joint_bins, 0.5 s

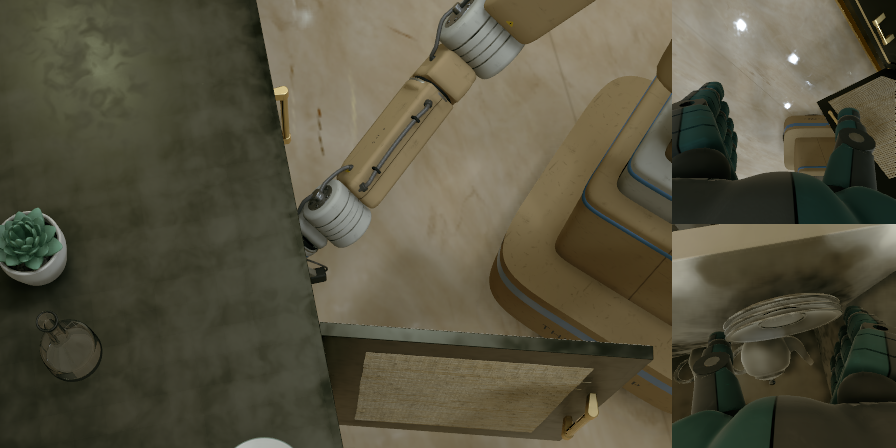R joints 17 27 71 -14 -39 -21, 657 -547 52, 67 -45 -59, 67 70 23, 156, tips 0 -96 181, 43 93 184, 14 93 184, -14 93 184, -43 93 184. L joints 58 17 66 19 -116 101, 675 241 250, 0 0 -100, 0 -100 0, 156, tips 0 97 180, 43 -93 183, 14 -93 183, -14 -93 183, -43 -93 183. Torso joints 303. Camera 960 -128 1653, -30 -19 -93, -56 83 1

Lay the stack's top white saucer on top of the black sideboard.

128 128 127 127 129 129 255 128 132 128 128 124 128 128 124 128 128 124 128 128 124 128 128 128 128 128 128 128 255 128 128 128 128 128 128 128 128 128 128 128 128 128 128 128 128
